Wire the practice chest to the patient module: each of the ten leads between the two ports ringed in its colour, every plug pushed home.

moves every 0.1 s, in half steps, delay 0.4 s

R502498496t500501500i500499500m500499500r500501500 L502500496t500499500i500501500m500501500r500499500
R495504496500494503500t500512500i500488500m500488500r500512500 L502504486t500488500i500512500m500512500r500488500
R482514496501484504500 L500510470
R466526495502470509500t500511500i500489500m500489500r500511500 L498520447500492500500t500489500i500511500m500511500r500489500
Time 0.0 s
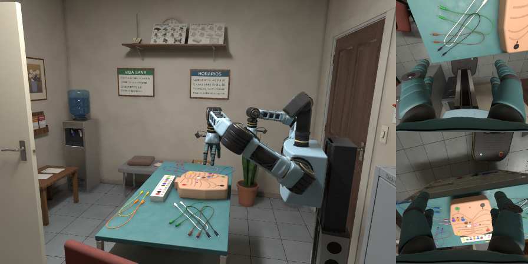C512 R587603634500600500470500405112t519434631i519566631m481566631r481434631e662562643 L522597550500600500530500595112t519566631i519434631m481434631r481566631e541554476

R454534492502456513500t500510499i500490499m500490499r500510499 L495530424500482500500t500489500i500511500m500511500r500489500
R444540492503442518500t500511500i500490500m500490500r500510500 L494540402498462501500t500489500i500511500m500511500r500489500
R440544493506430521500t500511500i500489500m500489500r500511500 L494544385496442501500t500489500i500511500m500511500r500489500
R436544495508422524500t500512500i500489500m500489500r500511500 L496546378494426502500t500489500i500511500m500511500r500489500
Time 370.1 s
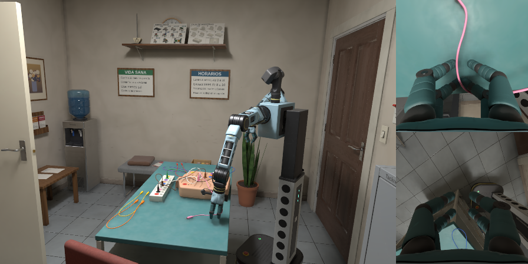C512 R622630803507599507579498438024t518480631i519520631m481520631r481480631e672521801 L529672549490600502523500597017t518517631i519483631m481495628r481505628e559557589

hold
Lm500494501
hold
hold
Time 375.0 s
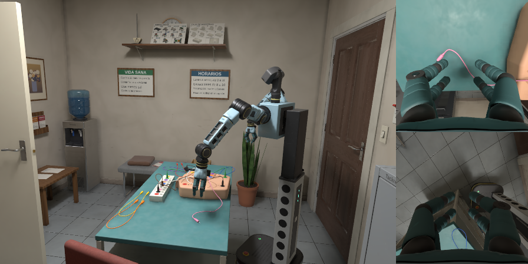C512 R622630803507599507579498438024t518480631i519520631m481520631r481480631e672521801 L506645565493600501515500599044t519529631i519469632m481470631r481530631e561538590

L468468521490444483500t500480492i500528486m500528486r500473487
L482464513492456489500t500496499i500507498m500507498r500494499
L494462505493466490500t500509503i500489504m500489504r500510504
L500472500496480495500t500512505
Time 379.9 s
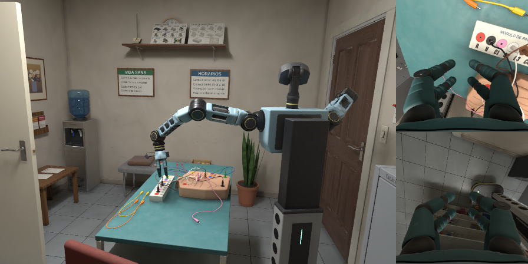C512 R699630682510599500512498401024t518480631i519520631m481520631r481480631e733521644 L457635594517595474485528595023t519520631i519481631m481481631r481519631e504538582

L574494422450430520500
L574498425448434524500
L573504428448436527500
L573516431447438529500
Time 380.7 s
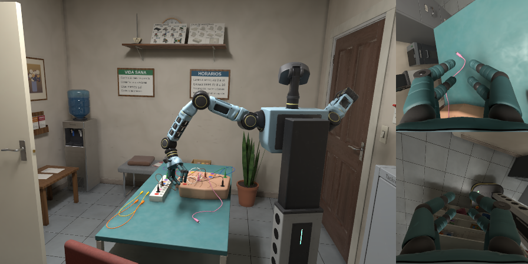C512 R699630682510599500513498401024t518480631i519520631m481520631r481480631e733521645 L483634565533578447416550523023t519520631i519481631m481481631r481519631e508527587

L543588468451458534500
L535588474458466531500
L528580477466474525500
L520564483
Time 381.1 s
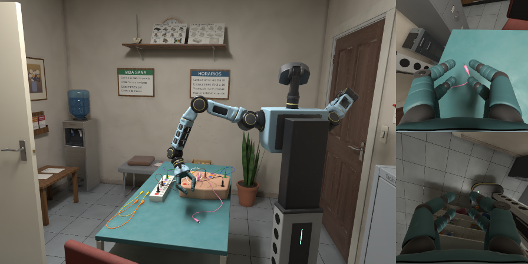C512 R699630682510599500513498401024t518480631i519520631m481520631r481480631e733521644 L495641554540565436408532476023t519520631i519481631m481481631r481519631e505535591

L512546489492494509500
L506526495
L505512496
hold
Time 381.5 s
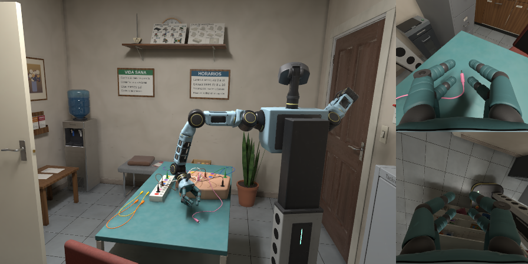C512 R699630682510599500513498401024t518480631i519520631m481520631r481480631e733521644 L502654549544555429413507452023t519520631i519481631m481481631r481519631e502554585

hold
hold
hold
hold
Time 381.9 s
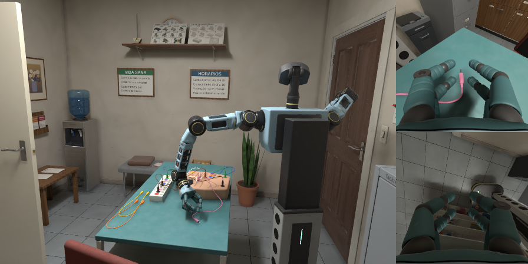C512 R699630682510599500513498401024t518480631i519520631m481520631r481480631e733521645 L503662547544553428415499447023t519520631i519481631m481481631r481519631e503561581

L499500498
hold
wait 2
L505514496496496495500
L505530494491494492500
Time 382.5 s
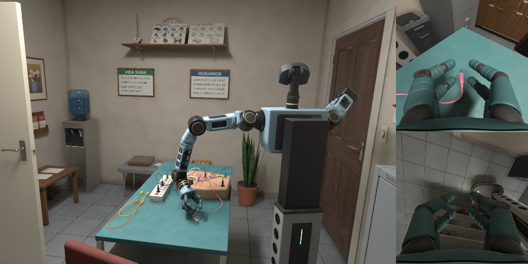C512 R699630682510599500513498401024t518480631i519520631m481520631r481480631e733521645 L503663547544553428415499448023t519520631i519481631m481481631r481519631e503561581

L507540492488490491500
L506540491487490492500
L505534494490492493500
L505526496494496495500
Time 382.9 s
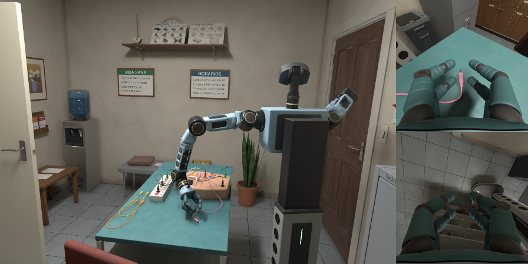C512 R699630682510599500512498401024t518480631i519520631m481520631r481480631e733521645 L503663547545552428415500447023t519520631i519481631m481481631r481519631e503562580

L504514499496498498500
hold
hold
hold
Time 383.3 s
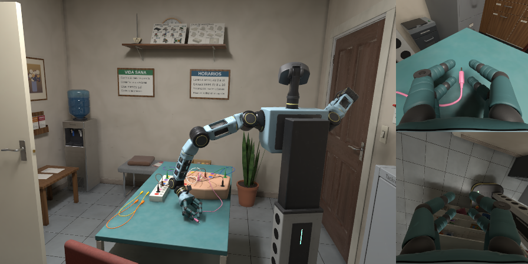C512 R699630682510599500512498401024t518480631i519520631m481520631r481480631e733521645 L504670546552544427419501442023t519520631i519481631m481481631r481519631e507577576

Lm500499501r500501501
Lt500495500i500504501m500504501r500496501
Li500504500r500496500
L502500496t500495500i500505500m500505500r500495500
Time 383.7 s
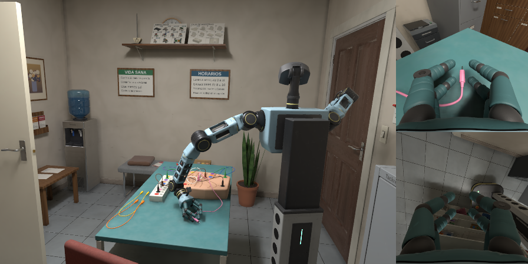C512 R699630682510599500513498401024t518480631i519520631m481520631r481480631e733521645 L504671546553542427419500441023t519520631i519481631m481481631r481519631e509581576

Lt500495500i500506500m500506500r500494500
Lt500495500m500506500r500494500
L502500499t500495500i500505500m500506500r500494500
Lt500495500i500505500m500506500r500494500
Lt500495500i500505500m500502499r500496499
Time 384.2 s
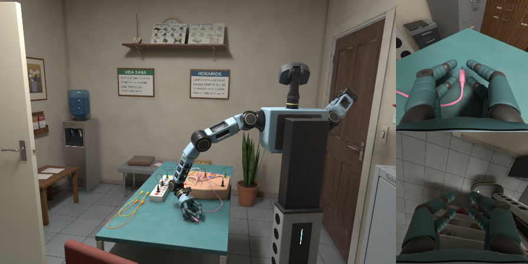C512 R699630682510599500512498401024t518480631i519520631m481520631r481480631e733521645 L504671546553542427419500441015t518515631i519484631m481483632r481517631e509580576

Lt500495500i500505500r500499499
Lt500499499i500501499m500504498r500496498
Lt500507500i500493500m500506498r500494498
Lt500510500i500491500m500515493r500485493
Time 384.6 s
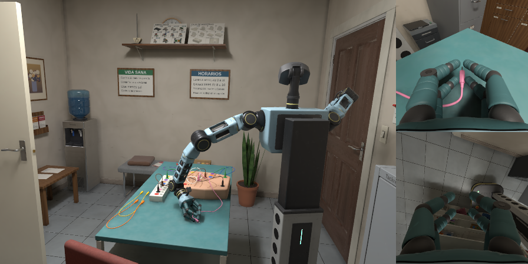C512 R699630682510599500512498401024t518480631i519520631m481520631r481480631e733521645 L505671546553542427419500441004t518509631i519489631m481488632r481513632e509580576

Lt500509500i500492500
hold
hold
Lm500513494
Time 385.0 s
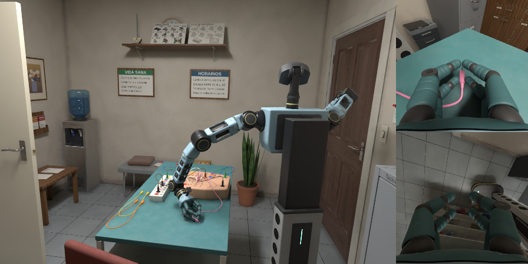C512 R699630682510599500513498401024t518480631i519520631m481520631r481480631e733521645 L505671546553542427419500441000t518508631i519491631m481488632r481513632e509580576

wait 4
L500482500
L501464504501500502500
L499446526503500510500
L497438552506498521500
L495436586510498533500
